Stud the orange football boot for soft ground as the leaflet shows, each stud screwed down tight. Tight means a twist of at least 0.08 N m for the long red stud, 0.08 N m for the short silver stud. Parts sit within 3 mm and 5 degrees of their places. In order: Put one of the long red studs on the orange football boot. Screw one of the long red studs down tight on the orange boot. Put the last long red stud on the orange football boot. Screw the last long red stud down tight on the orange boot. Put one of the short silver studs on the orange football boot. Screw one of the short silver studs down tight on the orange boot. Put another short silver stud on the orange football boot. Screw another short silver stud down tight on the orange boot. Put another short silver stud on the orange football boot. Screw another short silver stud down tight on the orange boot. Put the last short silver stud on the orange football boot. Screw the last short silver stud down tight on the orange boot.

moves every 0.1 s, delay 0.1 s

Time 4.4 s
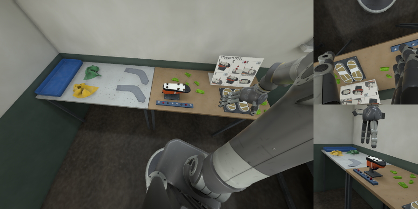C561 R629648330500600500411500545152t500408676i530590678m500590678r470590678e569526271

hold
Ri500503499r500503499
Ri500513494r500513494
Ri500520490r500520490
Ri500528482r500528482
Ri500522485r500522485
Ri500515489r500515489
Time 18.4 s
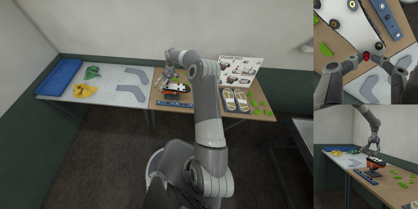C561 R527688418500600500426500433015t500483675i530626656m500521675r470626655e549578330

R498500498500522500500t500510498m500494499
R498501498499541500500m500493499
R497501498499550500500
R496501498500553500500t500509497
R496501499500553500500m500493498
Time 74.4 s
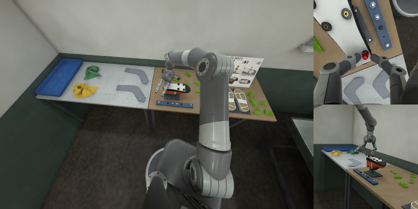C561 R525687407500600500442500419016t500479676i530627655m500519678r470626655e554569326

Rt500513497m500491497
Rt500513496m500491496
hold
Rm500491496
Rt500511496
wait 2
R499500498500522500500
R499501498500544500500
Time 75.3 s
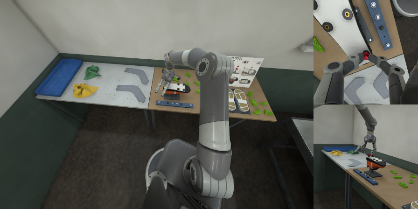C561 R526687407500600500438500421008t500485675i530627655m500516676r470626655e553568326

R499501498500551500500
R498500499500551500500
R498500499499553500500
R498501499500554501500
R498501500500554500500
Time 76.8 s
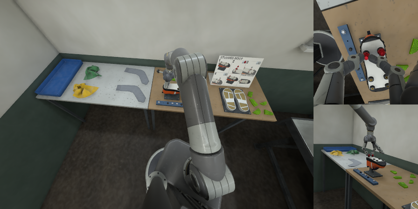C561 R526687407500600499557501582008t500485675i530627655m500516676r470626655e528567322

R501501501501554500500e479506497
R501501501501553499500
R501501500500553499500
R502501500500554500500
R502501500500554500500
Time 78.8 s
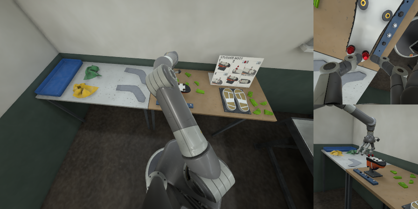C561 R526687407500600500524500403022t500477673i530627655m500522676r470626655e507577319

Rt500499502m500499501
Rm500499501
Rm500500502
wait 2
R501497500500477500500
R501495500500454500500
R501496500500447500500
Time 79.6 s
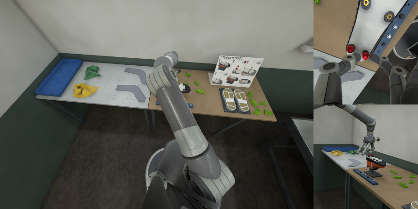C561 R526686407500600500547500412024t500475675i530627655m500523678r470626655e510574319

R500499500500446500500
R500500500500446500500
R500500500500447500500
R501499500500447500500
R500499500500447500500e515494503
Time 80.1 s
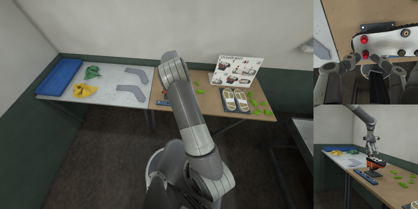C561 R526686407500600500600500497024t500475675i530627655m500523678r470626655e520569320

R500499501500447500500
R500500500499447500500
R501500500499447500500
R500500500500447501500
R499499500500448501500
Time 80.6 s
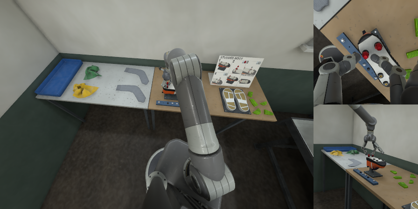C561 R526686407500600500553500585024t500475675i530627655m500523678r470626655e530566322

R500500500500447500500
R500500500500447500500
R500500499500447500500
R500500499500447500500
R500500500500447500500
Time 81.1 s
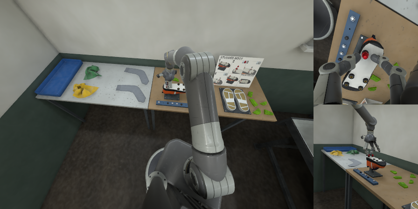C561 R525686407500600500453500589024t500475675i530627655m500523678r470626655e540566323

R500500500500447500500
R501500500500447500500
R500500499500447500500
R500500499500447500500
R500501499500447500500e510503502
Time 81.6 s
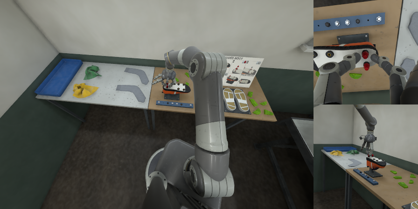C561 R525686407500600500400500504024t500475675i530627655m500523678r470626655e549566325

R501502500500447499500
R500503500500448499500
R500503500500452500500
R501501500500470500500
R500500500500490500500
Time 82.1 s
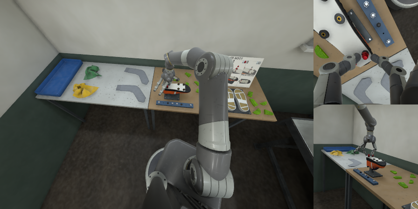C561 R526687407500600500439500421024t500475675i530627655m500523678r470626655e554568326

hold
hold
Rt500506500m500495500
Rt500511498m500491497
Rt500511498m500491497
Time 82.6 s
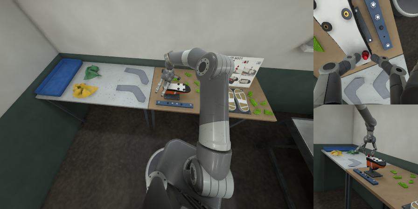C561 R525687407500600500442500419020t500477675i530627655m500521678r470626655e554569326

Rt500512497m500491497
R500500499t500511497m500491496
Rt500511497
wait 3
R499501498499522500500
R499501499499544500500
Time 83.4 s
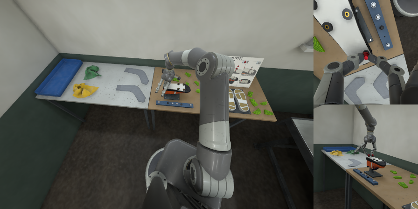C561 R526687407500600501438501422008t500484675i530627655m500516676r470626655e553568326

R499501499500552500500
R499501498500553500500
R498501499500553501500
R498501499500554501500
R498501499500554500500
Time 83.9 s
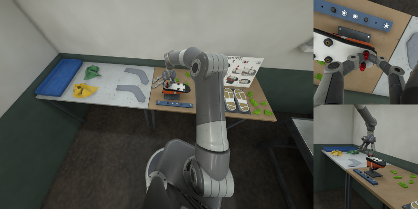C561 R526687407500600500401500510008t500485675i530627655m500516676r470626655e546567325

R498501500500554500500
R498501500500554500500
R498501500500554500500
R498501501500554500500
R499501501500553500500
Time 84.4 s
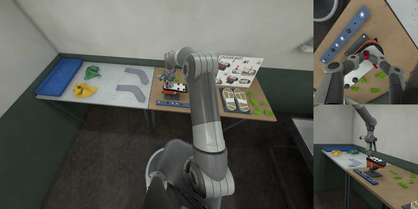C561 R526687407500600500459500591008t500485675i530627655m500516676r470626655e537566324

R499501501501553500500
R499501501501554500500
R499501501500554500500
R500501501500554500500e479504497
R500501501501554500500
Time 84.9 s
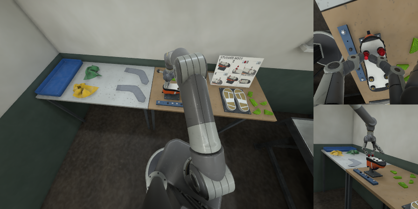C561 R526687407500600499558501582008t500485675i530627655m500516676r470626655e527568322

R500501501501554500500
R501501501500554500500
R501501501500554500500
R501501500500553500500
R501501500500553499500
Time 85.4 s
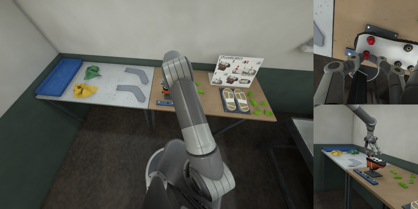C561 R526687407499600500600501491008t500485675i530627655m500516676r470626655e518571320

R502501499500554499500
R501501499500554500500
R501501499500553500500
R501501499500550500500
R501501498500533500500
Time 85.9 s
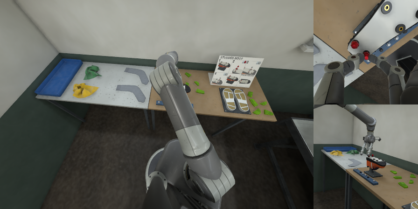C561 R525687407500600500543500410008t500485675i530627655m500516676r470626655e508576319

hold
hold
R501501498499500500500
hold
hold
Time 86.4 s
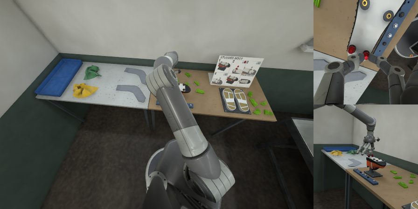C561 R526687407500600500524500403008t500485675i530627655m500516676r470626655e507577319

Rt500493500m500504499
Rt500494498
hold
Rt500494498m500505500
Rt500494500m500505501
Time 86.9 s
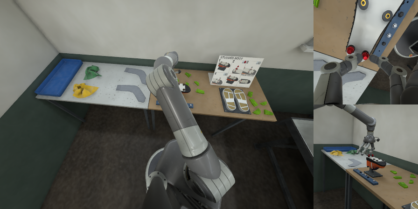C561 R526688407500600500525500403018t500479673i530627655m500520675r470626655e507577319

Rt500496502m500503502
Rm500500501
Rt500500502m500499501
Rm500499501
hold
Rm500500501
Rm500500501
R500499500500496500500
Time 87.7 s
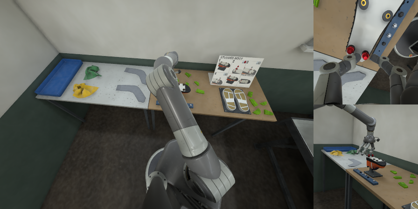C561 R526688407500600500525500403024t500475676i530627655m500523678r470626655e507577319

R500497500500477500500
R500496500500457500500
R501496500500448500500
R501498500500446500500
R500500500500446500500e515491502
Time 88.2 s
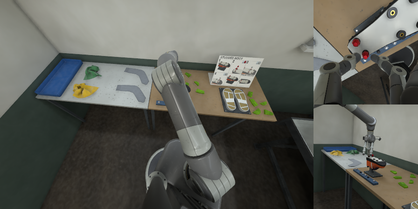C561 R526686407500600500585500448024t500475676i530627655m500523678r470626655e514572320

R500500500500447500500
R500499500500447500500
R501499500500447501500
R501500500500447501500
R500500500500447500500
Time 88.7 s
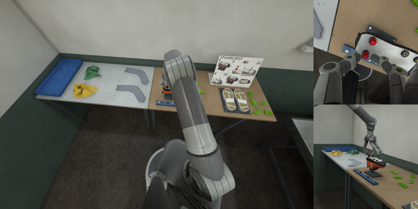C561 R526686407500600500588500548024t500475676i530627655m500523678r470626655e524568321

R499500500500447500500
R500499500500447500500
R500499500500447500500
R500500500500447500500
R500500500499448500500
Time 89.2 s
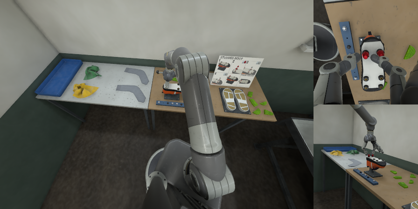C561 R526686407500600500503500600024t500475676i530627655m500522678r470626655e534566323

R500500500499447500500
R500501500500447500500
R500500499500447500500
R500500499500447500500e512501501
R500500500500448500500
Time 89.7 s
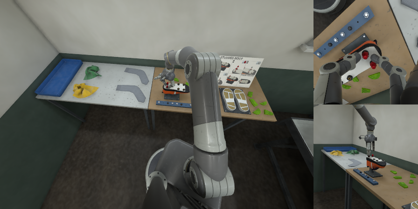C561 R525686407500600500415500553024t500475676i530627655m500522678r470626655e543566324

R500500500500447500500
R501500500500447500500
R501501499500447500500
R500502499500447500500
R500503499500449500500
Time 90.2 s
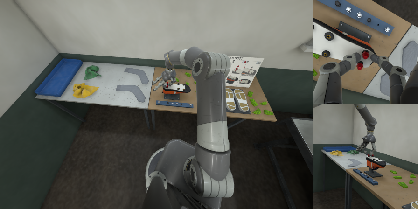C561 R526687407500600500411500454024t500475676i530627655m500522678r470626655e551567325

R500503500500452500500
R500501500500469500500
hold
R500500500500499500500
hold
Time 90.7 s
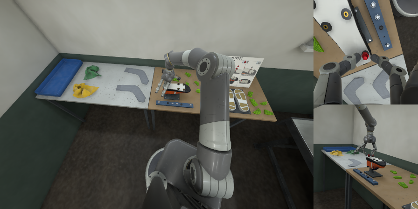C561 R526687407500600500442500418024t500475676i530627655m500522678r470626655e555569326

hold
Rt500508500m500496501
Rt500512498m500491497
Rt500512497m500491497
Rt500513496m500491497
Rt500514495m500491497
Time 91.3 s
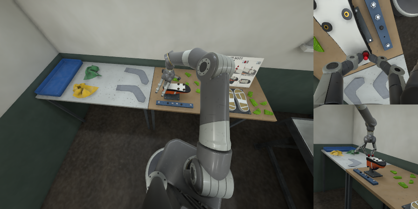C561 R526687407500600500442500419010t500483675i530627655m500517677r470626655e555569326

Rt500514495
Rt500514494
Rt500513495
Rm500491496
Rt500512495
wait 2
R498501498499522500500
R498501498499544500500
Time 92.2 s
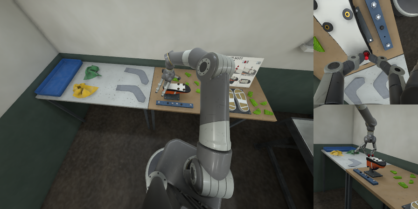C561 R526687407500600500431500427008t500485675i530627655m500517676r470626655e554569326

R498501498500552500500
R498501498500554500500
R498501499500554500500
R497501499500554500500
R497501500500553500500
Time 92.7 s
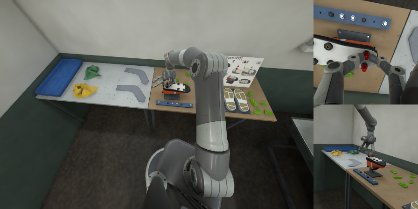C561 R526687407500600500402500521008t500485675i530627655m500517676r470626655e546567325

R498501500500553500500
R498501500500554500500
R498501501500554500500e480500498
R498501501501554500500
R498501501501554500500
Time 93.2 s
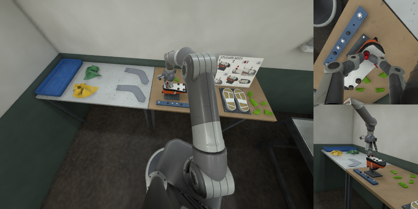C561 R526687407500600500469500595008t500485675i530627655m500516676r470626655e537566324

R499501502500554500500
R499501502500554500500
R500501502501553500500
R500501501501553500500
R501501501500554500500
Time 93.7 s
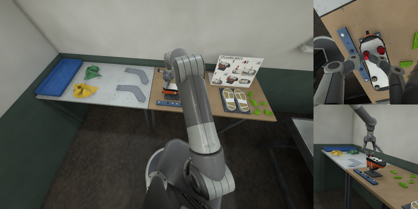C561 R526687407500600500565500576008t500486675i530627655m500517676r470626655e527567322

R501501501500555500500
R501501501500554500500
R502501501500554500500
R502501500500554500500
R502501500500553499500e478510497
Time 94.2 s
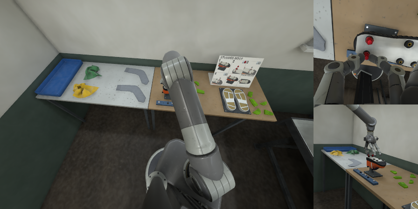C561 R525687407499600500598501481008t500486675i530627655m500517676r470626655e518571320

R502501499500553499500
R502501499500554500500
R502501498500554500500
R501501498500551500500
R501501498500533500500
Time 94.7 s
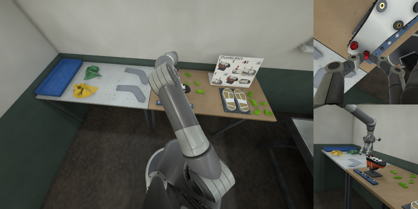C561 R525688407500600500535500406008t500486675i530627655m500517676r470626655e508577319

R501501498500512500500
hold
hold
Rt500493499m500504499
Rt500495498
Rt500495498
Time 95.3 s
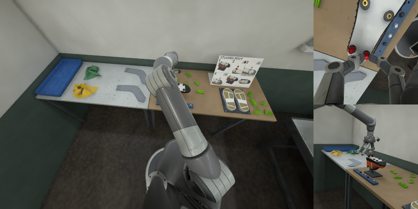C561 R526688407500600501525501403011t500484674i530627655m500518675r470626655e507578319

Rt500494498m500506500
Rt500492500m500503501
Rt500495502m500502502
Rt500498503m500499502
Rm500499501
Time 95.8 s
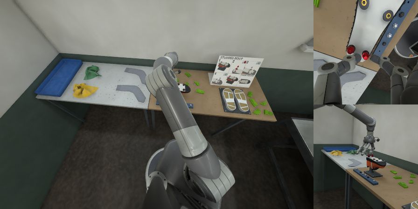C561 R526688407500600500525500403024t500475675i530627655m500523677r470626655e507578319

Rm500499501
Rt500500501m500500501
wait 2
R500497499500479500500
R501495499500457500500
R501495500500450500500
R501498500500450500500
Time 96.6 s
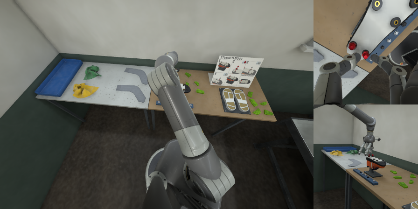C561 R526687407500600500563500422024t500475676i530627655m500523678r470626655e512573319

R500500501500450500500
R500500500499451500500
R500499501500451500500
R500500500500450500500
R500500499500450500500
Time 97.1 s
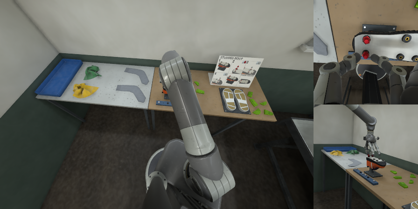C561 R526687407500600500600500508024t500475676i530627655m500523678r470626655e521569321

R500499500500451500500
R501500500500451500500
R500500500500450500500
R500499500499451500500e514499502
R500499500499451500500
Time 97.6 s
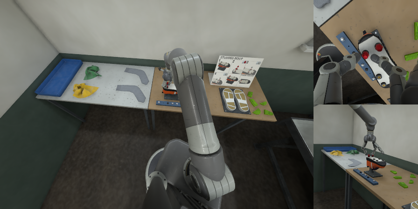C561 R526686407500600500549500587024t500475676i530627655m500523678r470626655e530567322

R500500500500450501500
R500500500500450501500
R500502499500451500500
R500503500500451500500
R500503500500451500500
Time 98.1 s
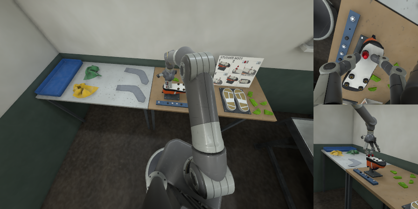C561 R525686407500600500455500590024t500475676i530627655m500522678r470626655e539566324

R501503500500454500500
R500502499500472500500
R500501500500491500500
R500500500
hold
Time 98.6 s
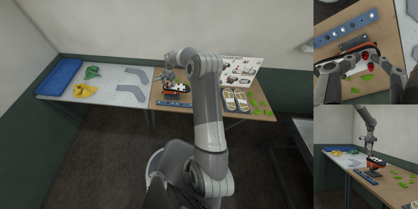C561 R526688407500600500415500553024t500475676i530627655m500522678r470626655e543567325

Rt500507501m500496501
Rt500512497m500491497
Rt500513497m500491497
Rt500514495m500491497
Rt500514495m500491496
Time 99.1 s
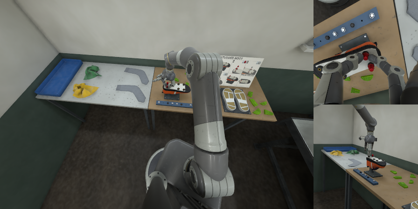C561 R526688407500600500416500554010t500483675i530627655m500516677r470626655e543567325

hold
hold
Rt500512495
hold
Rm500490496
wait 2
R498499501500522500500
R498499501500544500500
R499500501500551500500
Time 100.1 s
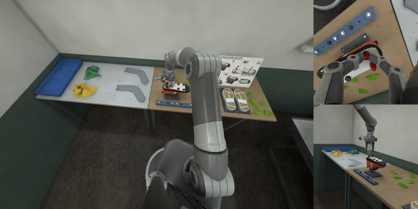C561 R526688407500600500438500578008t500484675i530627655m500516676r470626655e540567324

R499500501500552500500e480500497
R499499502500552500500
R499500502501552500500
R500500501501552500500
R501499501500552500500
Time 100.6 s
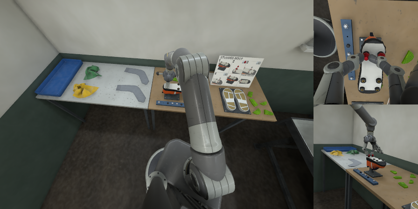C561 R526688407499600500532500595008t500485675i530627655m500516676r470626655e531567323

R501500501500552500500
R501500501500551499500
R501499501500551499500
R501500500500551500500
R502500500500552500500
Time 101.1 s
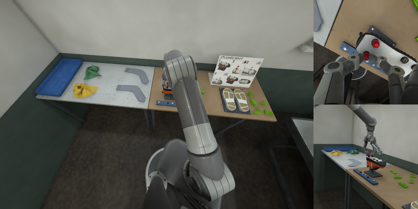C561 R526688407500600500597500524008t500485675i530627655m500517676r470626655e522569321

R502500499500551500500
R501500499500551499500
R501500499500548499500
R501500499500529500500
R501500498500509500500
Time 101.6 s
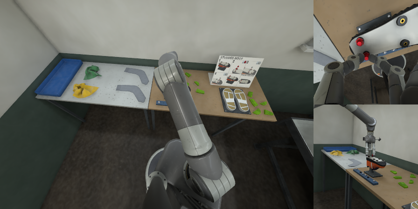C561 R526688407500600500582500442008t500485675i530627655m500517676r470626655e514573320

hold
hold
Rt500493499m500504499
Rt500495498
Rt500495498m500504499
Rt500494498m500506500
